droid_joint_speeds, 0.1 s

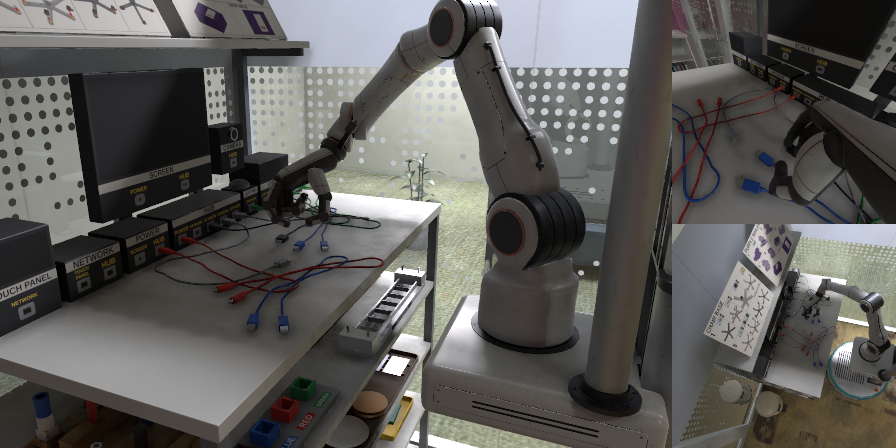R joints 37 26 98 25 82 -101, 565 -154 36, -19 41 -89, 90 43 1, 17, tips 24 40 154, 25 94 157, 9 62 106, -14 57 94, -31 56 85. Torso joints 442. Base. Camera 2 884 415, 39 -87 -30, -91 -41 -1

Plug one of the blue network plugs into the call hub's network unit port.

[0.01, -0.01, 0.02, 0.00, 0.00, -0.02, 0.88, 0.000, 0.000, 0.000, 0.000, 0.000, 0.000, 0.000, 0.000, 0.000, 0.000, 0.000, 0.000, 0.000, 0.000, 0.000, 0.000, 0.000, 0.000, 0.00]
